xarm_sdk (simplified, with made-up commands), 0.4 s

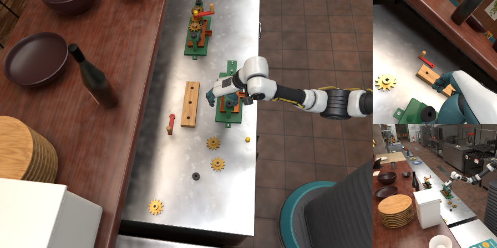R 577 -412 129, -1 0 -100, 98 -18 -1, 68, tips 15 3 124, 23 86 126, 6 86 125, -10 40 66, -22 40 59. Base. Camera 641 140 1078, 8 -45 -89, -99 4 -11
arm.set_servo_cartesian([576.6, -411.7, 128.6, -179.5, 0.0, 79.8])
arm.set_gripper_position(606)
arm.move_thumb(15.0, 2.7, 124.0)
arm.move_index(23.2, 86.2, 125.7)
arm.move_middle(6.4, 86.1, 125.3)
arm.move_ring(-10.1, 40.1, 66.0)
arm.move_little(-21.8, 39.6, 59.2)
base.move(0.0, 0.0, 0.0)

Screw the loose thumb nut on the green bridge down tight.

arm.set_servo_cartesian([587.9, -401.8, 129.4, -179.7, 0.0, 79.8])
arm.set_gripper_position(489)
arm.move_thumb(15.3, 13.4, 124.3)
arm.move_index(23.2, 86.7, 125.6)
arm.move_middle(5.9, 86.5, 125.2)
arm.move_ring(-10.1, 40.2, 65.8)
arm.move_little(-21.2, 39.7, 58.9)
base.move(0.2, -0.2, 0.0)
